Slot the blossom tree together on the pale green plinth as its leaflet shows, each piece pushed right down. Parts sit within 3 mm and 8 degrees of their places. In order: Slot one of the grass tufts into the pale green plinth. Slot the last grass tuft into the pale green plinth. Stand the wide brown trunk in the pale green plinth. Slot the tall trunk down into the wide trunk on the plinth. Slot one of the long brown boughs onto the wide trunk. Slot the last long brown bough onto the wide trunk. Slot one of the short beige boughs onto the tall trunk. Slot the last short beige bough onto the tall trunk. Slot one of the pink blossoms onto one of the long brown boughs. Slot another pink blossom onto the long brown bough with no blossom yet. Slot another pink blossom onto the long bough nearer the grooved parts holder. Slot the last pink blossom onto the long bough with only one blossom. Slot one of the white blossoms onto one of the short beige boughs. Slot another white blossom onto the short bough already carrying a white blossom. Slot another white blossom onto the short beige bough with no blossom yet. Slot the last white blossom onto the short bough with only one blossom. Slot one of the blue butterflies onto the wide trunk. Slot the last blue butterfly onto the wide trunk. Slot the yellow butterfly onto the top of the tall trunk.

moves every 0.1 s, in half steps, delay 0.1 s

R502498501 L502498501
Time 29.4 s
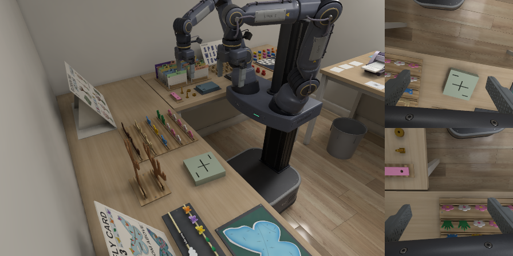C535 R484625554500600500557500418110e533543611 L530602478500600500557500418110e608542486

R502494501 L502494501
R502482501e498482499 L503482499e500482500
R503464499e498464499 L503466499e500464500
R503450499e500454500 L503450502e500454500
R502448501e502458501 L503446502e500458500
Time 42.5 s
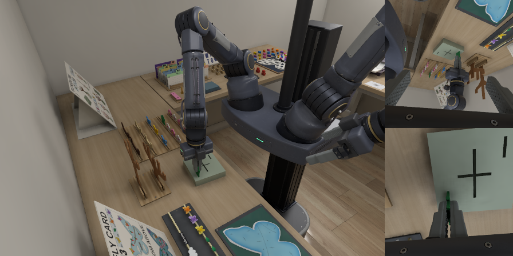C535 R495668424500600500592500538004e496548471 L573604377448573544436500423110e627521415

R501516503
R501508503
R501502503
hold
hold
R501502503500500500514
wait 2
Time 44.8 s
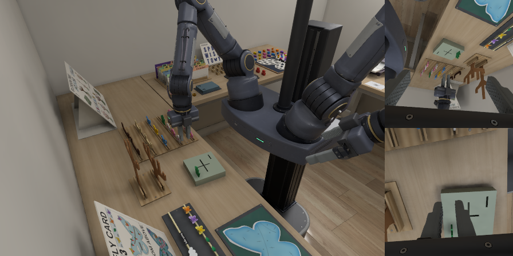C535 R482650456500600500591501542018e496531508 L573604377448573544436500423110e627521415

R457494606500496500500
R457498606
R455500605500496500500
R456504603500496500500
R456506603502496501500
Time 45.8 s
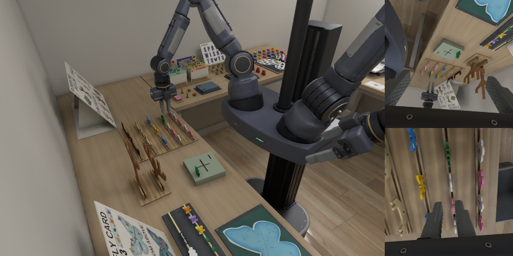C535 R458653511500600499588500548018e497533536 L573604378448573544436500423110e627521414

R477540561502496501500
R486538536
R495526516
hold
hold
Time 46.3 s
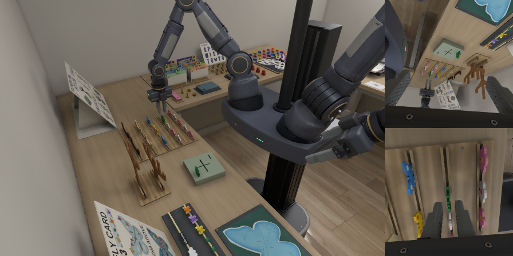C535 R453663522500600500587500549018e492538538 L573604378448573544436500423110e627521414

hold
hold
hold
R503500499
R504500498
hold
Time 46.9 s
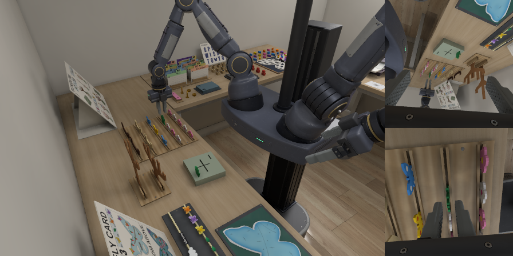C535 R454663522500600500587500549018e492538538 L573604378448573544436500423110e627521414

hold
hold
R500510500
R498522499
R498534499498502499500
R500538500
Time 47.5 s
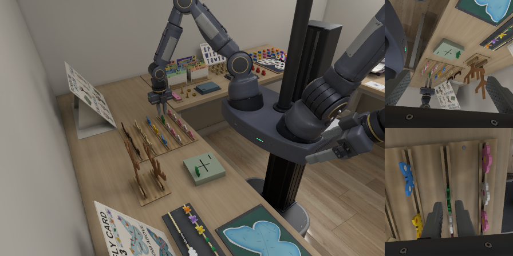C535 R453667521500600500587500549018e488540538 L573604377448573544436500423110e627521414

R501532503
R502520501
R502510501
hold
hold
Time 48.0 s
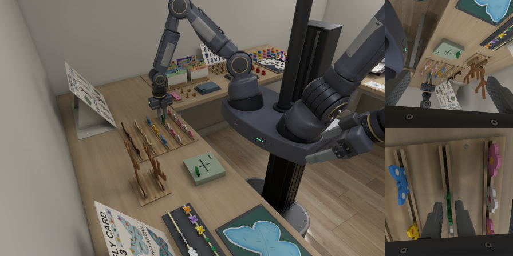C535 R453672521500600499587500549018e485544537 L573604378448573544436500423110e627521414

R502498501500500500482
hold
hold
hold
hold
R502492501
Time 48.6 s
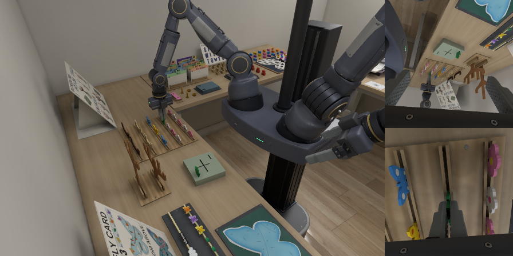C535 R453672521500600499587500549004e485544537 L573604378448573544436500423110e627521414

R502482501
R503466499
R507452493
R522438474500502500500
R539430451
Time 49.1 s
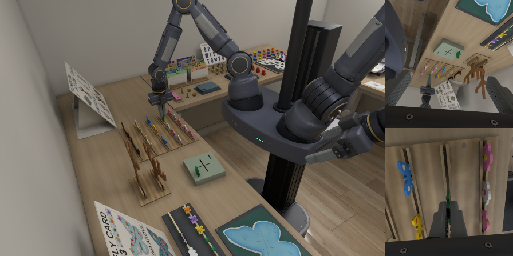C535 R455663519500600499588500548004e492537537 L573604378448573544436500423110e627521414

R555438431500504500500
R565456419
R568474415500504500500
R570482412500504500500
R571488410500504500500
